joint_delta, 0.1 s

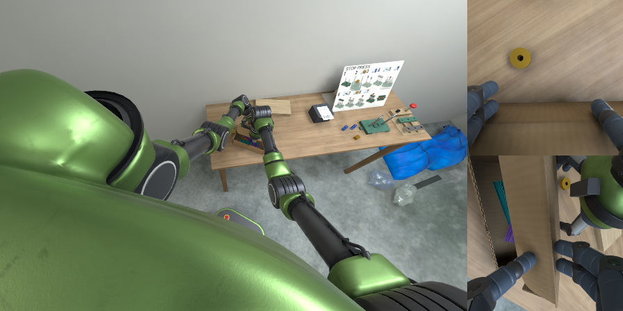R joints -38 35 60 4 -102 33, 606 154 158, 53 6 -85, 84 9 53, 20, tips 0 -19 145, 12 19 147, -12 19 147. L joints 8 38 36 44 -73 65, 711 227 59, 23 -1 -97, 0 -100 1, 104, tips 0 61 146, 12 -60 147, -12 -60 146. Torso joints 735. Base. Camera 89 31 919, 38 21 -90, 48 -88 0

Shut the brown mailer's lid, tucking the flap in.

R487461533482533509499t500500500i500499500m500500500 L500499501500498498501t500500500i500500500m500501500 B500500500
